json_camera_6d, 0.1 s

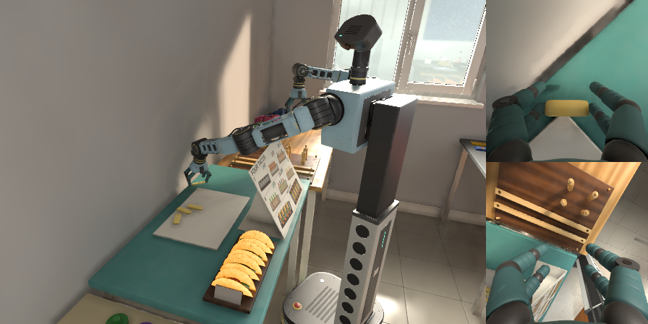R 283 -259 1726, -1 91 41, 100 -2 7, 53, tips 19 -35 131, 19 35 131, -19 35 131, -19 -35 131. L -227 87 1606, -18 70 69, 89 -18 42, 63, tips 19 40 131, 19 -39 131, -19 -42 131, -19 42 131. Base. Camera 1629, 1 -91 -42
{"right": {"position": [0.283, -0.259, 1.726], "rotation": [-0.075, -0.413, 0.908, 0.997, -0.020, 0.074], "gripper": 0.053, "thumb": [0.019, -0.035, 0.131], "index": [0.019, 0.035, 0.131], "middle": [-0.019, 0.035, 0.131], "ring": [-0.019, -0.035, 0.131]}, "left": {"position": [-0.227, 0.087, 1.606], "rotation": [-0.424, -0.687, 0.590, 0.887, -0.184, 0.423], "gripper": 0.063, "thumb": [0.019, 0.040, 0.131], "index": [0.019, -0.039, 0.131], "middle": [-0.019, -0.042, 0.131], "ring": [-0.019, 0.042, 0.131]}, "base": [0.000, 0.000, 0.000]}

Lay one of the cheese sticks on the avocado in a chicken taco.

{"right": {"position": [0.283, -0.259, 1.725], "rotation": [-0.075, -0.414, 0.907, 0.997, -0.020, 0.073], "gripper": 0.054, "thumb": [0.019, -0.035, 0.131], "index": [0.019, 0.035, 0.131], "middle": [-0.019, 0.035, 0.131], "ring": [-0.019, -0.035, 0.131]}, "left": {"position": [-0.225, 0.041, 1.561], "rotation": [-0.479, -0.679, 0.556, 0.853, -0.211, 0.478], "gripper": 0.062, "thumb": [0.019, 0.039, 0.131], "index": [0.019, -0.038, 0.131], "middle": [-0.019, -0.038, 0.131], "ring": [-0.019, 0.038, 0.131]}, "base": [0.000, 0.000, 0.000]}
